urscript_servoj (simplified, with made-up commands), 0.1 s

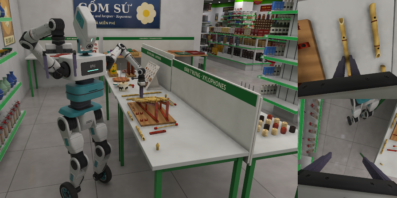R joints -17 138 27 70 -47 106 -145, 420 -429 447, 0 0 -100, 50 87 0, 128. L joints 55 123 -98 114 93 -48 44, 143 574 15, 0 0 -100, -82 58 0, 17. Torso joints 384. Base. Camera 1565 -1138 739, -58 75 -31, 79 62 2
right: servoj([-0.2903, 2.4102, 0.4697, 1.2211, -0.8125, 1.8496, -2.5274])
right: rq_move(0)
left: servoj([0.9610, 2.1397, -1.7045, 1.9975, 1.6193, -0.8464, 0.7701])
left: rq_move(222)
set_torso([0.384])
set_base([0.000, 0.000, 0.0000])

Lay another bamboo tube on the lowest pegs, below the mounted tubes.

left: servoj([0.9571, 2.1708, -1.6424, 2.0253, 1.6435, -0.9000, 0.7699])
left: rq_move(255)
